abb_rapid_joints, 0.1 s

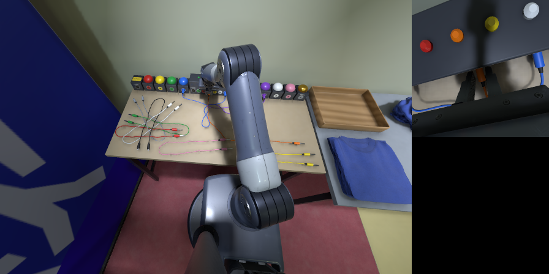R joints -20 64 61 -10 37 26, 677 198 40, 34 2 -94, 1 -100 -2, 21. Torso joints 498. Base. Head 5 62. Camera 6 160 728, 47 4 -88, 9 -100 0
MoveAbsJ [-19.7,63.6,60.8,-9.6,36.6,26.3], vmax, fine, tool0;
g_MoveTo 21.2;
Set_torso [498.0];
Set_base [0.0,0.0,0.0];
Set_head [5.0,61.9];

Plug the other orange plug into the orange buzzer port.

MoveAbsJ [-19.9,60.3,63.8,-10.6,37.3,28.9], vmax, fine, tool0;
Set_base [-0.1,0.0,0.0];
